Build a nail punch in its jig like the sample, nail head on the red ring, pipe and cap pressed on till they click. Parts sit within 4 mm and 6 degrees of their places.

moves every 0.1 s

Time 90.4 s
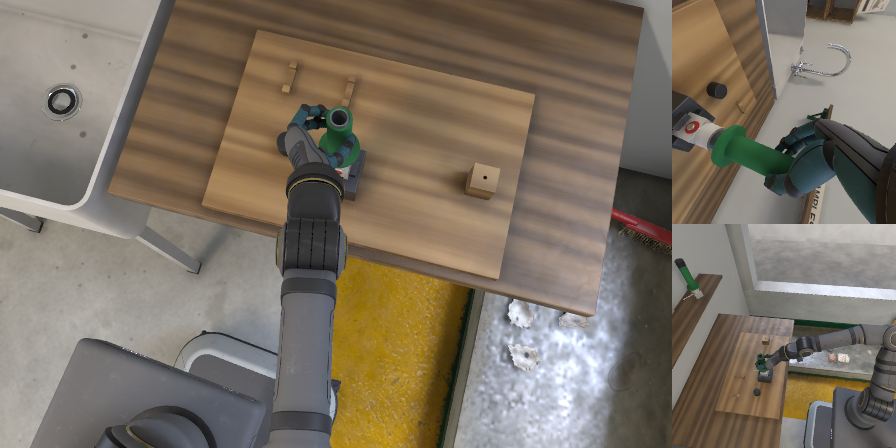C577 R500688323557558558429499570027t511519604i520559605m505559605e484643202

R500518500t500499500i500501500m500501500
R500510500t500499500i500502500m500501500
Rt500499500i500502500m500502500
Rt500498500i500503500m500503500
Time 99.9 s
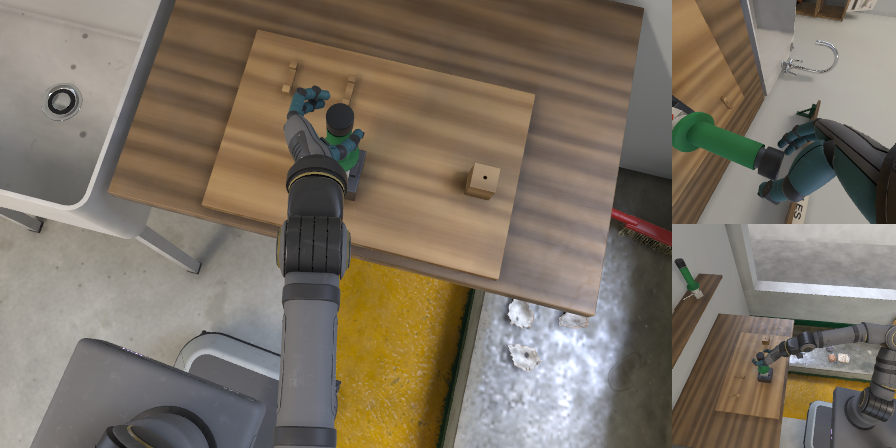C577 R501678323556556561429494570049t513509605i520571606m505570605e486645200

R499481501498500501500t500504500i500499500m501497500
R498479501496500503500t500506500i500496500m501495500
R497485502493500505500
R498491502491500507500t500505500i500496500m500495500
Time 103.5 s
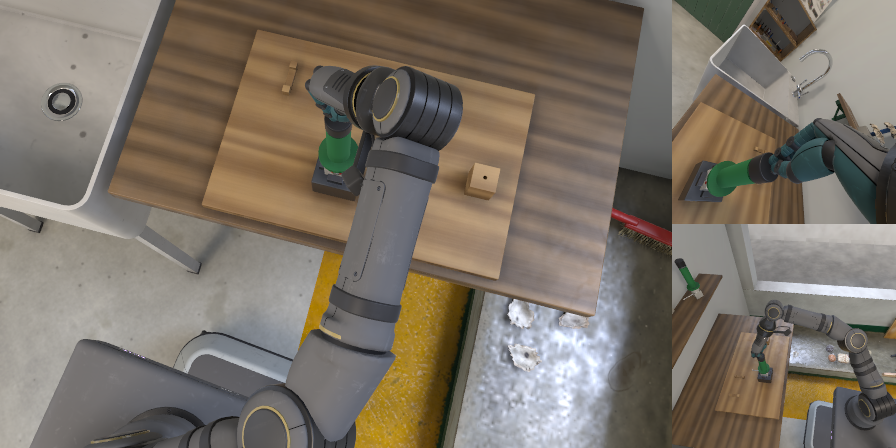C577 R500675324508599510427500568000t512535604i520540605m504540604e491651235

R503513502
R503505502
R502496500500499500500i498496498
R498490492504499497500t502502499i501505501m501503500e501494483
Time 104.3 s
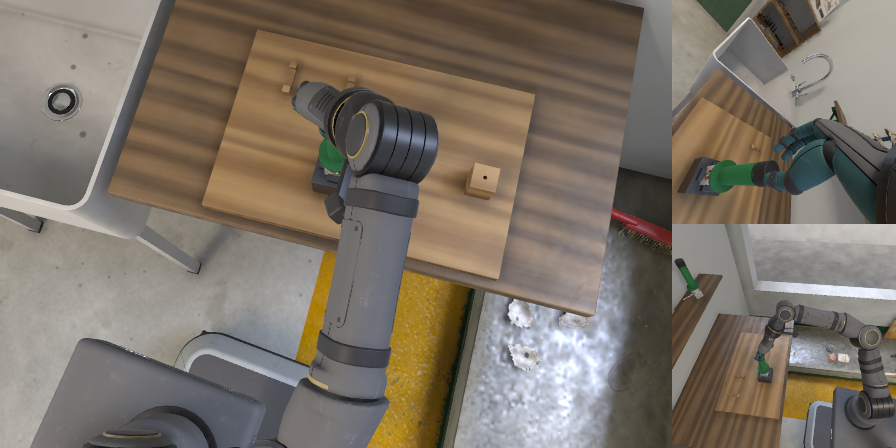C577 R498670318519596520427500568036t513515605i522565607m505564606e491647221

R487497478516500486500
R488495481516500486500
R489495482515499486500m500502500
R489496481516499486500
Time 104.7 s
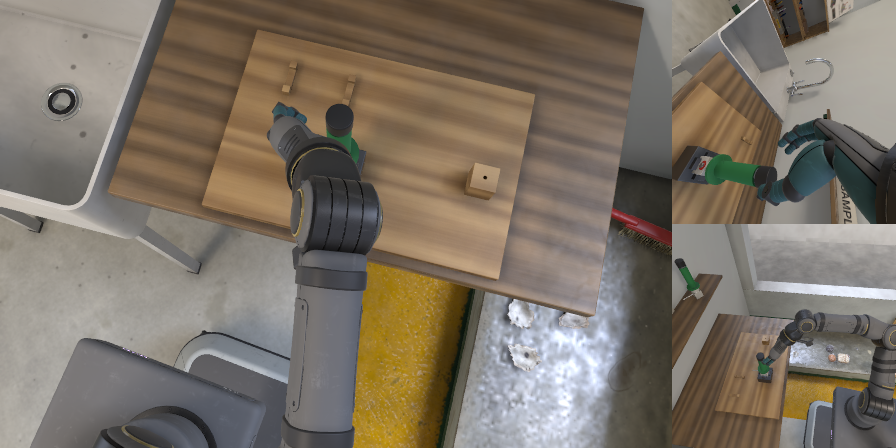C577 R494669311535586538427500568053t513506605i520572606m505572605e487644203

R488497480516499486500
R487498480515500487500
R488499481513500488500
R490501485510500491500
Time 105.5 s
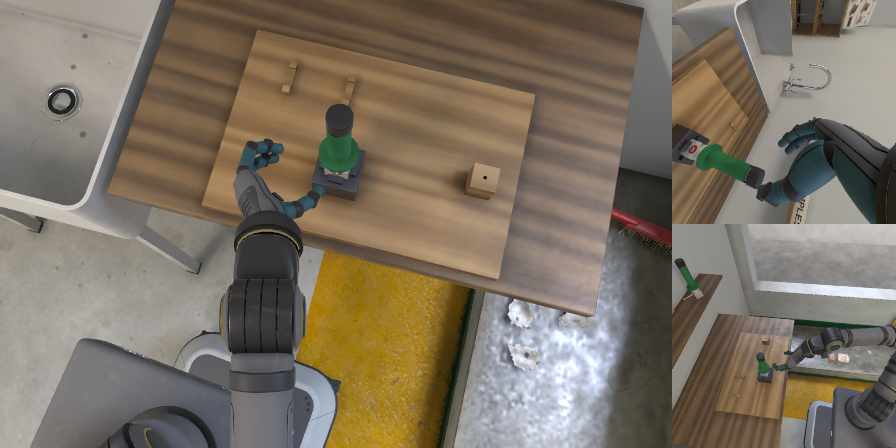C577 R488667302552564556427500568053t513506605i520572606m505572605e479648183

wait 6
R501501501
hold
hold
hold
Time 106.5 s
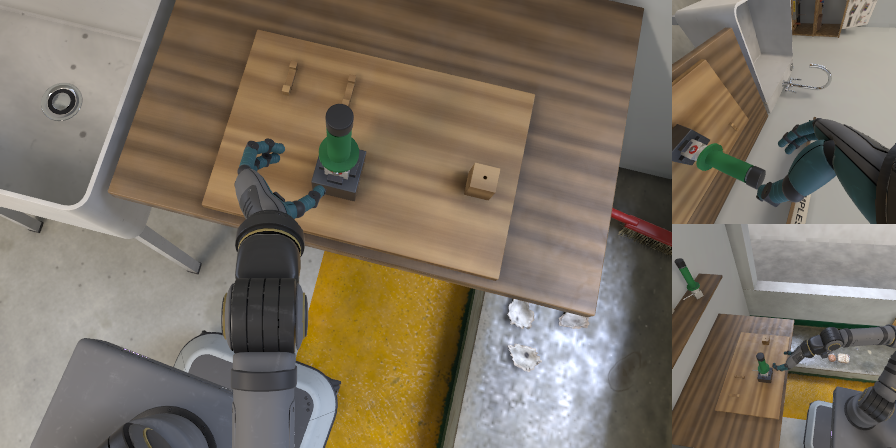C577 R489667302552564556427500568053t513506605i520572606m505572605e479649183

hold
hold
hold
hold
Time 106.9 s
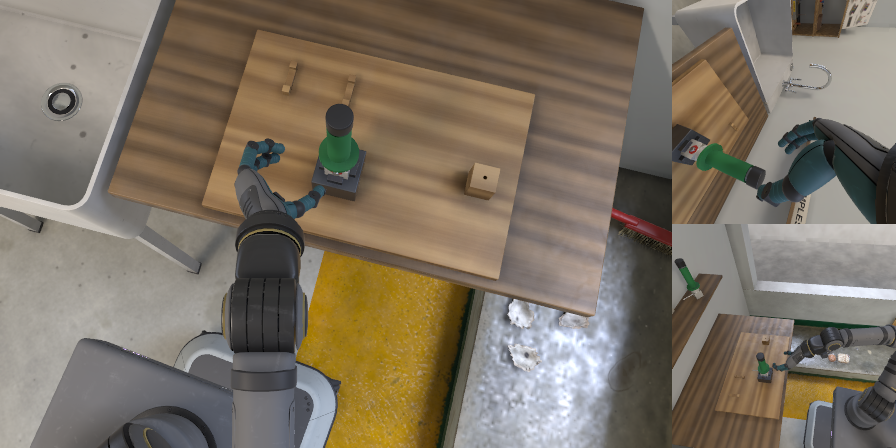C577 R489667302552564556427500568053t513506605i520572606m505572605e479649183

hold
hold
hold
hold
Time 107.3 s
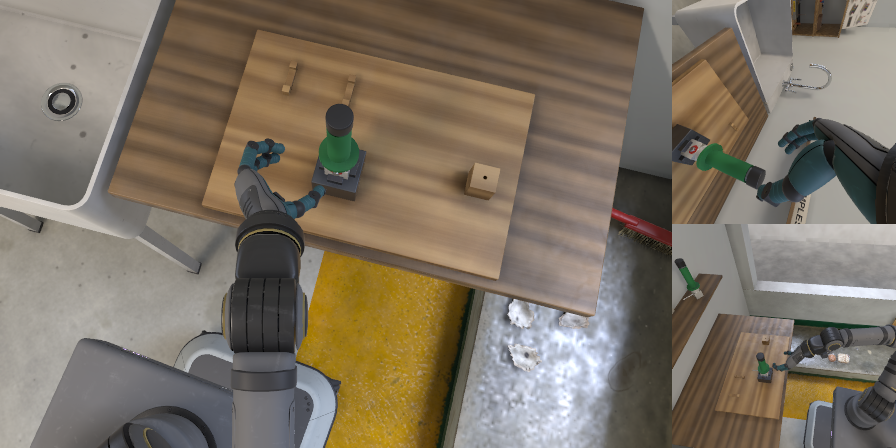C577 R489667302552564556427500568053t513506605i520572606m505572605e479649183

done
